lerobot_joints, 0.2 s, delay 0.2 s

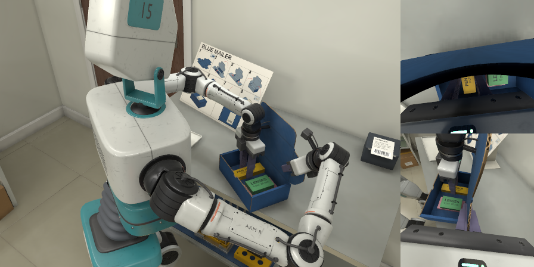R joints 61 40 -55 90 99 -76 -50, 513 -83 127, 2 67 -74, 100 0 3, 3. L joints 77 21 -87 94 78 -89 72, 443 53 24, 0 0 -100, -2 -100 0, 38. Torso joints 314. Base. Camera -132 -754 951, 34 72 -61, 91 -42 1
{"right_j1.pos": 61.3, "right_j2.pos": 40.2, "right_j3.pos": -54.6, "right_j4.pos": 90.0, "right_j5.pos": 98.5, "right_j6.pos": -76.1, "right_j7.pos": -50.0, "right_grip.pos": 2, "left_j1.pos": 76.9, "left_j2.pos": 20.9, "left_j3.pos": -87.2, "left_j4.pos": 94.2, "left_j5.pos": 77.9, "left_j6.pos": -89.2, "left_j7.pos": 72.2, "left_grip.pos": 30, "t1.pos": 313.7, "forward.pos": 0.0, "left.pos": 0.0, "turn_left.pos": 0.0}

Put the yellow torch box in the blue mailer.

{"right_j1.pos": 61.6, "right_j2.pos": 39.9, "right_j3.pos": -54.6, "right_j4.pos": 89.5, "right_j5.pos": 99.1, "right_j6.pos": -76.9, "right_j7.pos": -50.6, "right_grip.pos": 0, "left_j1.pos": 76.8, "left_j2.pos": 20.9, "left_j3.pos": -87.2, "left_j4.pos": 93.8, "left_j5.pos": 78.0, "left_j6.pos": -89.1, "left_j7.pos": 71.7, "left_grip.pos": 41, "t1.pos": 313.5, "forward.pos": 0.1, "left.pos": -0.1, "turn_left.pos": 0.0}
